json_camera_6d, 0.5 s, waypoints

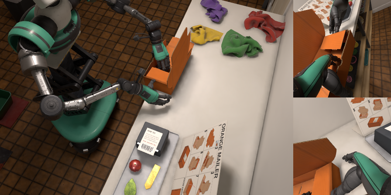R 74 -39 1451, 52 -25 82, 64 75 -19, 96, tips 15 -12 122, 21 106 124, 4 107 126, -13 107 122, -28 104 102. L 62 -184 1604, 2 47 88, -36 -82 44, 96, tips 15 8 123, 20 -106 124, 8 -121 122, -13 -107 122, -28 -104 102. Base. Camera 2073, 0 -54 -84
{"right": {"position": [0.074, -0.039, 1.451], "rotation": [0.563, -0.619, -0.548, 0.639, 0.746, -0.187], "gripper": 0.096, "thumb": [0.015, -0.012, 0.122], "index": [0.021, 0.106, 0.124], "middle": [0.004, 0.107, 0.126], "ring": [-0.013, 0.107, 0.122], "little": [-0.028, 0.104, 0.102]}, "left": {"position": [0.062, -0.184, 1.604], "rotation": [-0.932, 0.330, -0.152, -0.363, -0.820, 0.443], "gripper": 0.096, "thumb": [0.015, 0.008, 0.123], "index": [0.020, -0.106, 0.124], "middle": [0.008, -0.121, 0.122], "ring": [-0.013, -0.107, 0.122], "little": [-0.028, -0.104, 0.102]}, "base": [0.000, 0.000, 0.000]}

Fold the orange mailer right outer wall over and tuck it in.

{"right": {"position": [0.079, -0.040, 1.458], "rotation": [0.567, -0.615, -0.547, 0.624, 0.755, -0.201], "gripper": 0.096, "thumb": [0.018, -0.009, 0.123], "index": [0.021, 0.105, 0.125], "middle": [0.004, 0.107, 0.125], "ring": [-0.013, 0.106, 0.122], "little": [-0.027, 0.104, 0.102]}, "left": {"position": [0.060, -0.178, 1.617], "rotation": [-0.934, 0.319, -0.160, -0.357, -0.848, 0.392], "gripper": 0.089, "thumb": [0.015, 0.008, 0.122], "index": [0.025, -0.104, 0.125], "middle": [0.001, -0.095, 0.126], "ring": [-0.012, -0.107, 0.122], "little": [-0.028, -0.104, 0.103]}, "base": [0.000, 0.000, 0.000]}
